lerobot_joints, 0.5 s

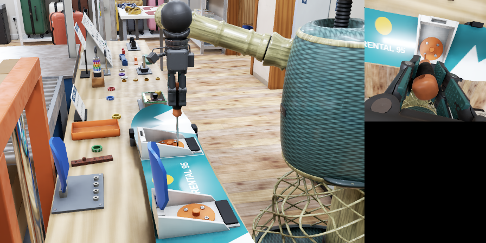R joints 104 18 100 110 108 98 -88, 558 129 218, -1 0 -100, 5 -100 0, 30. Torso joints 454. Base. Camera 570 1203 600, -2 -92 -39, -100 2 0
{"j1.pos": 103.9, "j2.pos": 17.6, "j3.pos": 99.7, "j4.pos": 109.6, "j5.pos": 107.7, "j6.pos": 98.5, "j7.pos": -88.5, "grip.pos": 27, "t1.pos": 453.7, "forward.pos": 0.0, "left.pos": 0.0, "turn_left.pos": 0.0}

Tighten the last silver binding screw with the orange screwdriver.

{"j1.pos": 106.8, "j2.pos": 18.2, "j3.pos": 95.6, "j4.pos": 110.0, "j5.pos": 109.3, "j6.pos": 94.8, "j7.pos": -50.8, "grip.pos": 19, "t1.pos": 454.3, "forward.pos": 0.1, "left.pos": 0.0, "turn_left.pos": 0.0}
